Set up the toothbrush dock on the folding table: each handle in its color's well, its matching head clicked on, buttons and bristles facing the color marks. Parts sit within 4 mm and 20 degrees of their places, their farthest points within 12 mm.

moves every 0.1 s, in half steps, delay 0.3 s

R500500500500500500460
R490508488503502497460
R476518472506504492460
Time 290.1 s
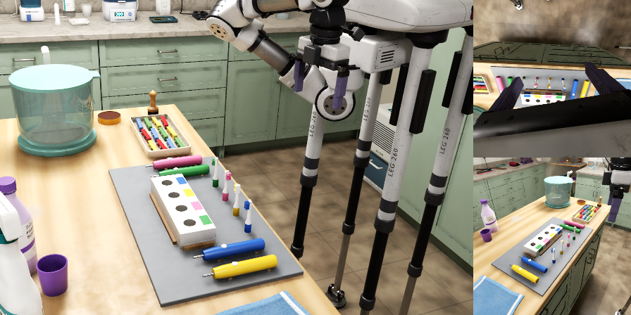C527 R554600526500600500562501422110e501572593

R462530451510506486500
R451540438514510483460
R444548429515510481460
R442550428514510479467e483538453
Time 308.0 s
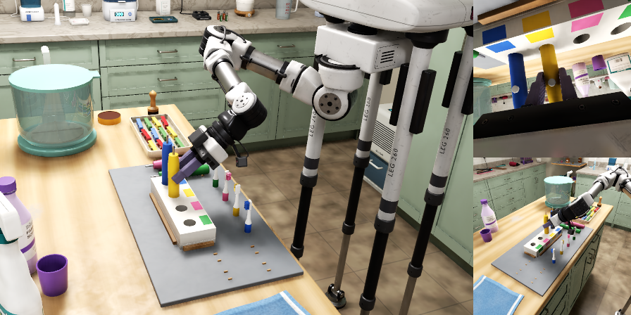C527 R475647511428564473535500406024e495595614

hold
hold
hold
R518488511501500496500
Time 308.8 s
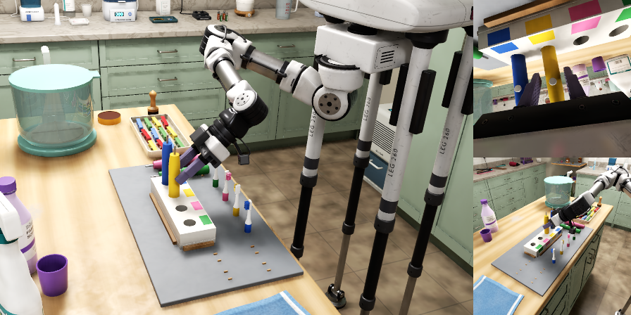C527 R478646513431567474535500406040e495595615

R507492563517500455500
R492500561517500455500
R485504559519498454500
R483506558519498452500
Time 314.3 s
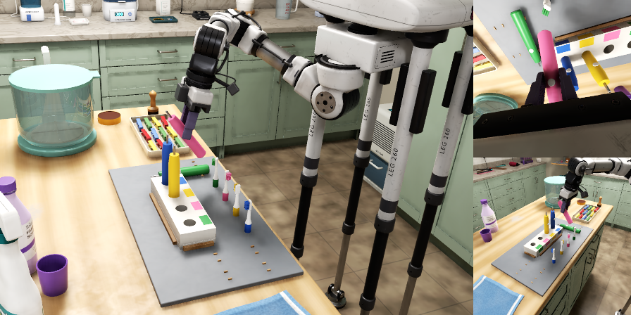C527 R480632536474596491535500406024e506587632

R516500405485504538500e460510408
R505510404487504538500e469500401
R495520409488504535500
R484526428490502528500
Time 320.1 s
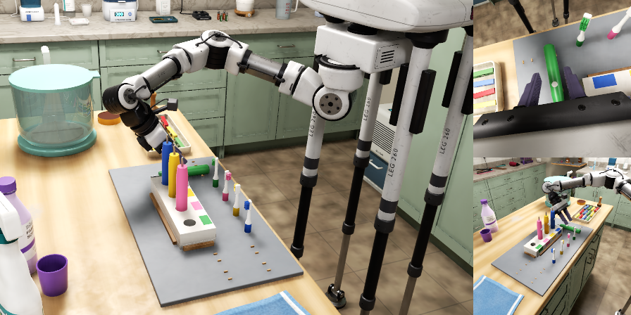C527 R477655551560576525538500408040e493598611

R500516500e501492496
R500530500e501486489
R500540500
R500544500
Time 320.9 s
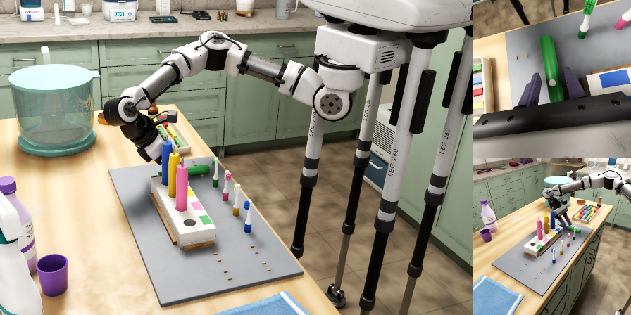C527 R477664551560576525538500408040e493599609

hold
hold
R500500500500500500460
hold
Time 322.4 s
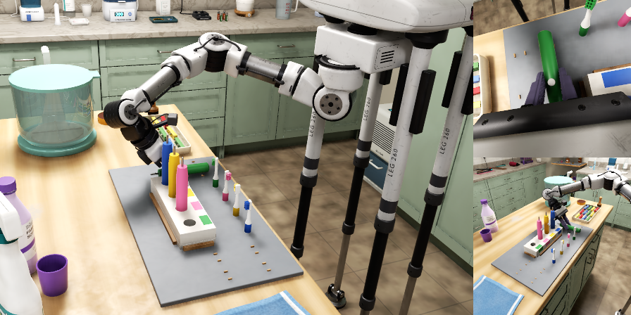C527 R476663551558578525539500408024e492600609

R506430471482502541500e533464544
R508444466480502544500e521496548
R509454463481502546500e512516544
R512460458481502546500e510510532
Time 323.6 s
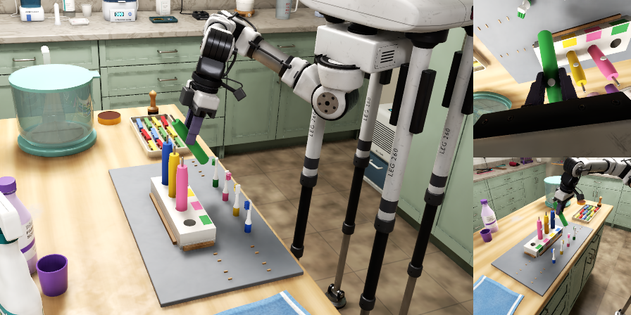C527 R483631525470595490535501406024e502587623

R524504396488504535500e480490391
R514514397487502533500e490488390
R500522401489502533500e487518391
R486532423491502526500e486534416
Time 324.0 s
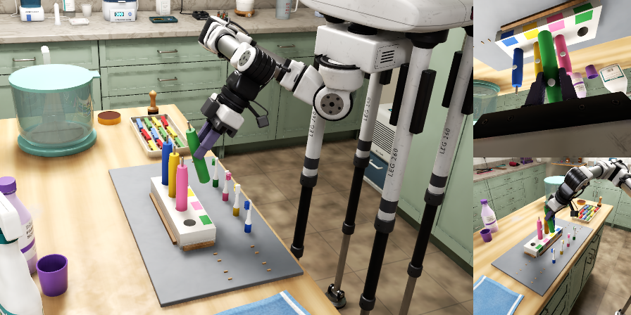C527 R489629504445582482532501405024e495587605

R475536447493502517500e492528448
R480522475497502509500e497514476
hold
hold
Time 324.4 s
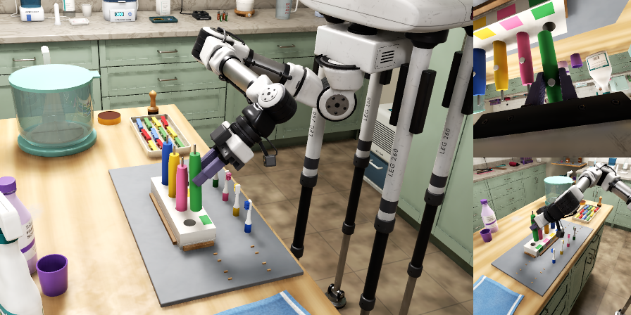C527 R488635486429567478530500405024e493589583

hold
hold
R500510500
R499520503501498497500
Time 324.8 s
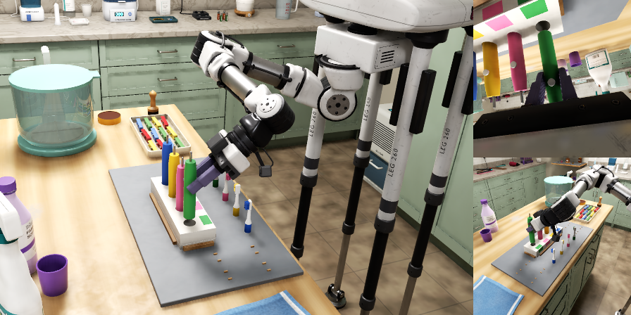C527 R486636484427565478529500404024e492591580

R501524502
R500522500
R500526500
R499532503
R499530503500500500500
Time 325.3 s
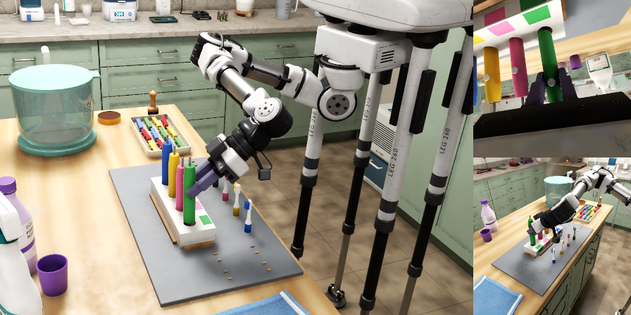C527 R486640484428566478530500405024e492593580

R501524502
R501516502
hold
hold
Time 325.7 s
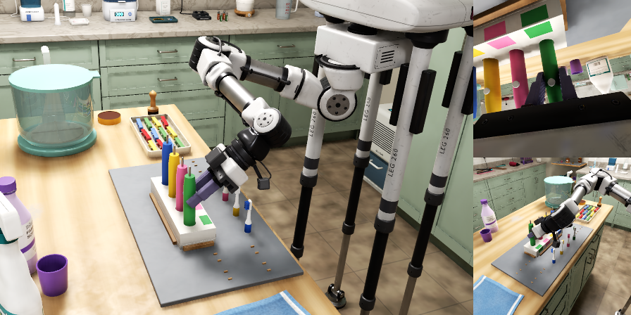C527 R486646484428566477530499405024e491595580

R498504501502500499516
hold
hold
hold
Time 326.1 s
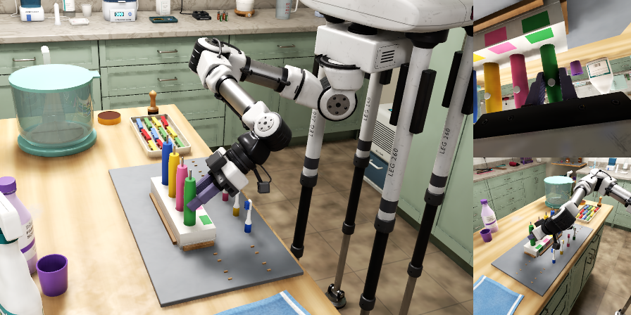C527 R486647484428565476531499405024e491596579

hold
hold
R521488508501504496491
R543474518503510489500
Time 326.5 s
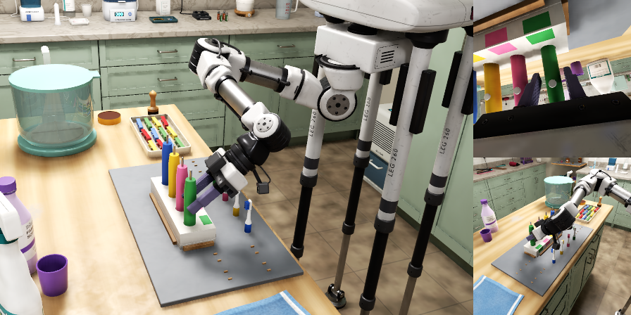C527 R486648484428566477531500405040e491596579

R558464530504526480500
R558464538506542471500e511476469
R550470539504552467500e516466470
R539478536502558466500e512472479
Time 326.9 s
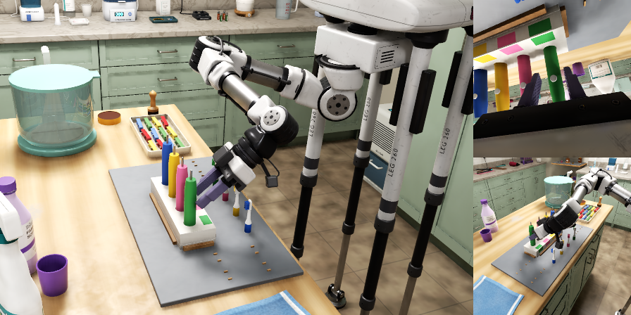C527 R492644486431570481525499403039e491594578

R527484533497560465500e513470494
R518490532494562466500e507480508
R517494533490562469500
R518498530488562470500
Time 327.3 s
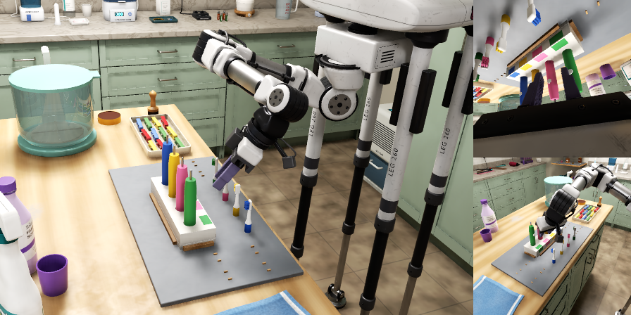C527 R502638494447585506487499401031e494589573

R518504530485562471500
R520508531481562472500
R522518531476560476500
R524524530474558479500
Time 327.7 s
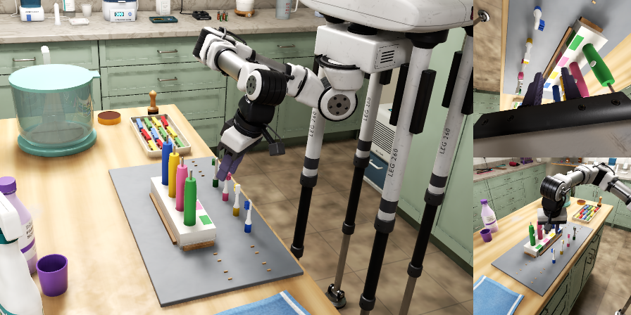C527 R506637501474595517444500417031e494588576

R524530528478552484500
R521530521481540487500
R512518511489522493500
R504506505495508497500
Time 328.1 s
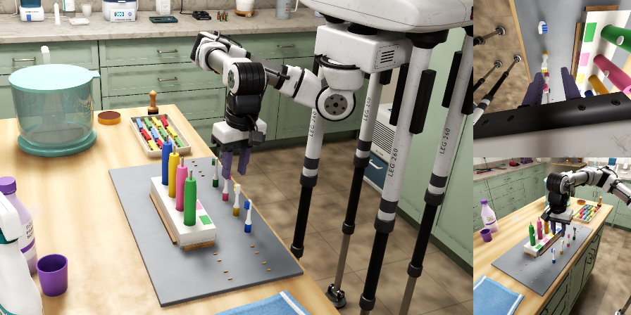C527 R511641507496600507414500449031e491594589

hold
hold
R500518500
R500540500503498501500
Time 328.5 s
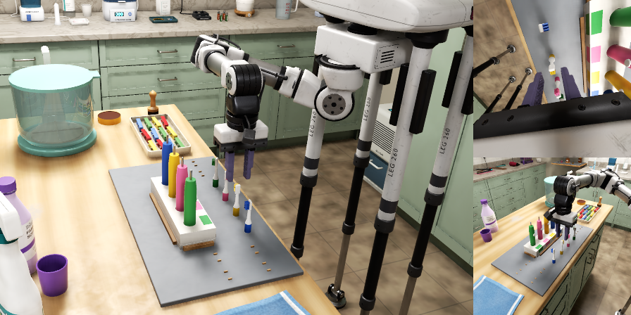C527 R513645510501600500408500462031e491598597

R500560500
R502572499
R503574501500498500500
R500566500
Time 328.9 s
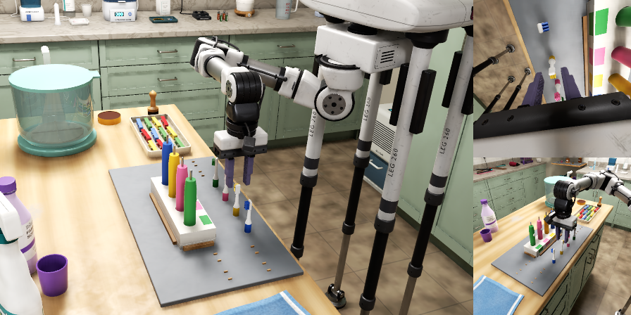C527 R513650510500600501408500461031e490600597

R500548500
R500530500
R501514502
hold
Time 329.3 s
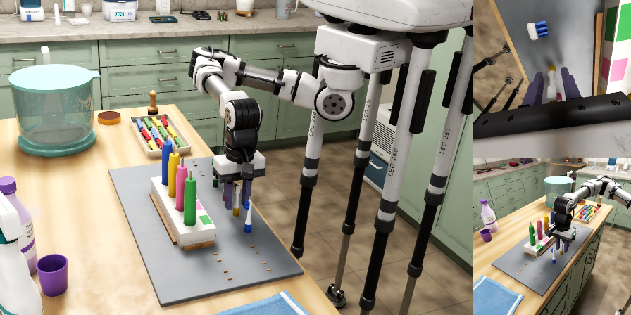C527 R513665510500600501408501460031e489606597

hold
R499500498
R499500498500500500468
R500500500
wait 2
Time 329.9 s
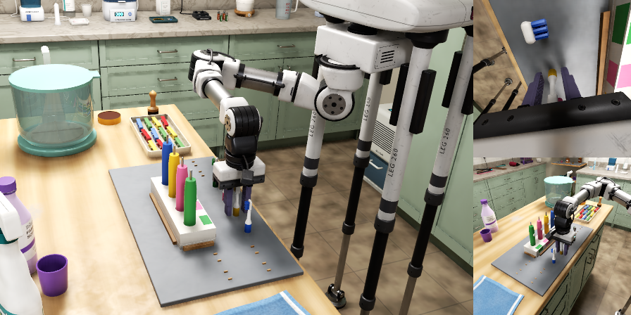C527 R513668510500600501408500460031e488608597

hold
hold
hold
hold
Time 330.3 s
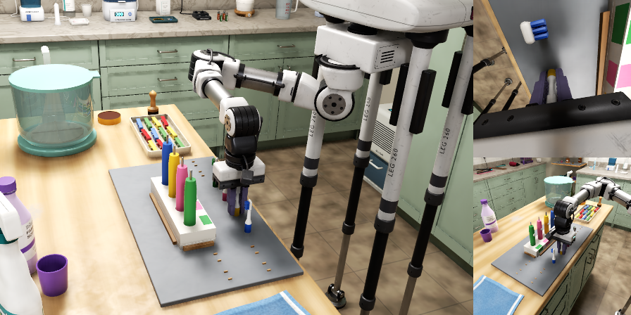C527 R513668510500600501408500460014e488608597

R500482500
R500460500500502500500
R500434500500508500500
R498416501500516500500
R485406500500532500500
R471404503500548500500
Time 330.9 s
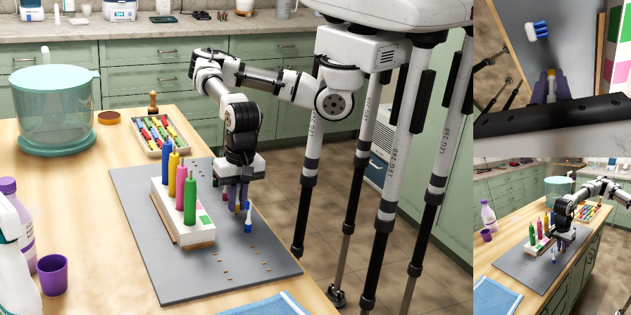C527 R513664510500600501408500461014e489606597

R458412505500562500500
R445424507500572500500
R439434507500576500500
R437440507501576502500e517460507
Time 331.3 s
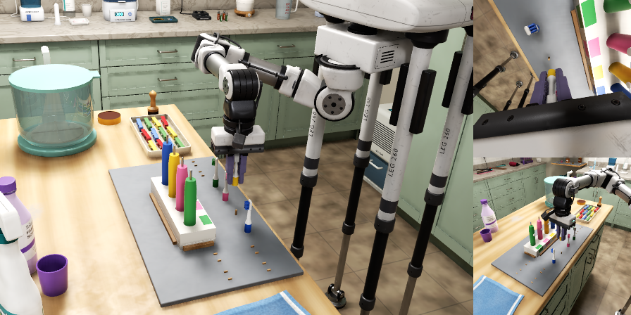C527 R510645510500600500402500482014e491596598

R437446505501576502500
R434452504500578500500
R428464504500578500500e509478495
R427476502500576500500e496502489
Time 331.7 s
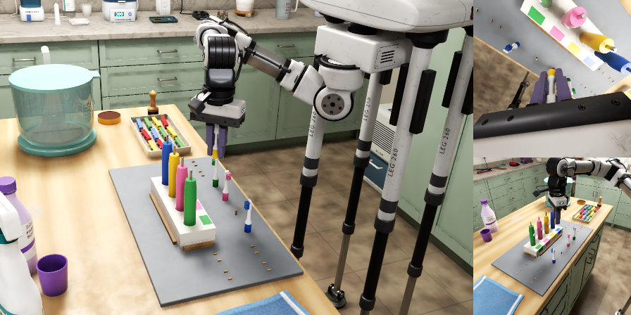C527 R498630512500600500407500536014e495585601

R435490500501566502500e493510485
R447500498501550502500e498500488
R470502499501528502500
hold
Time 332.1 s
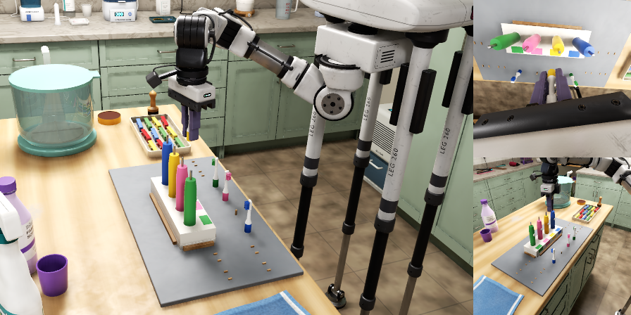C527 R483621512501600500441500581014e497581600

hold
R500500500
R500502500
R503512497
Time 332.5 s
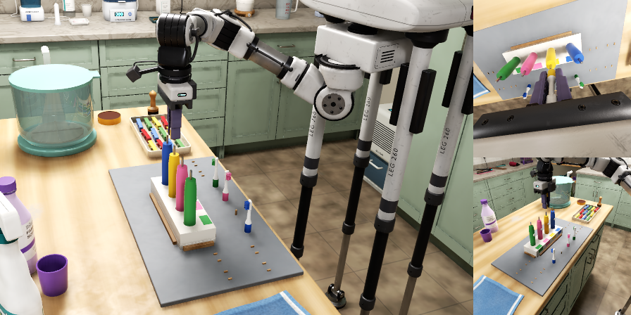C527 R476621512500600501462499593014e497581598

R505524496
R503528497
R502524499
R500524500
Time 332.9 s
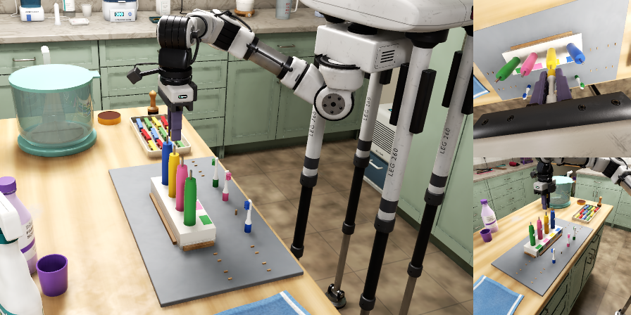C527 R477623512500600501462499593014e496582598

R500526500
R500528500
R500528500
R498524501
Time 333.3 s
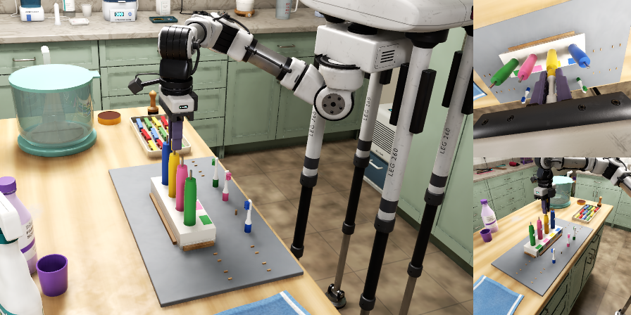C527 R477628511500600501462499593014e496584599

R498520501
hold
R498518501
R500506500
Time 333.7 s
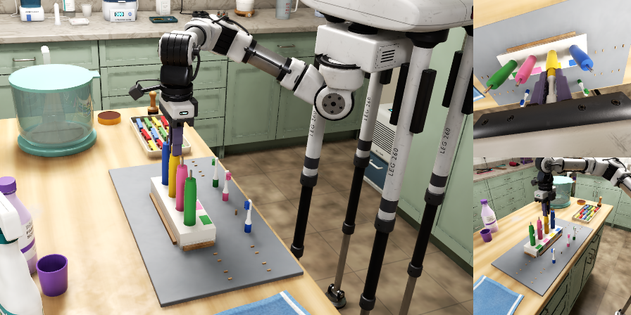C527 R477631512499600500462499593014e495585599

R500494500
R500492500
R500492500
hold
hold
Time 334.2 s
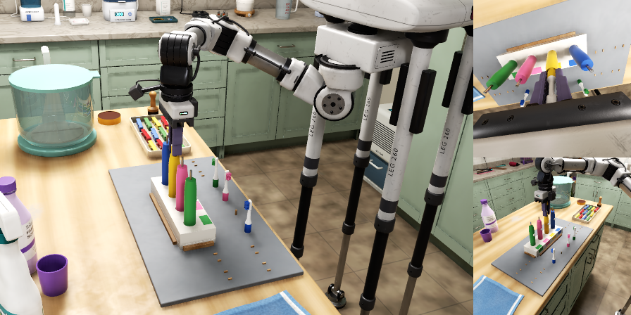C527 R477631511500600501462499593014e495585599

R500502500
R500506500
hold
hold
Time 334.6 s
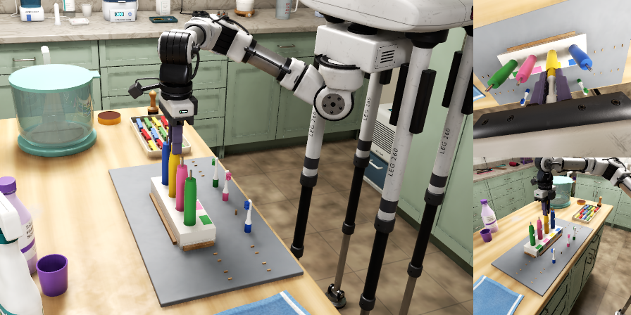C527 R477630511500600501462499592014e495585599

hold
R500500500500500500518
hold
hold
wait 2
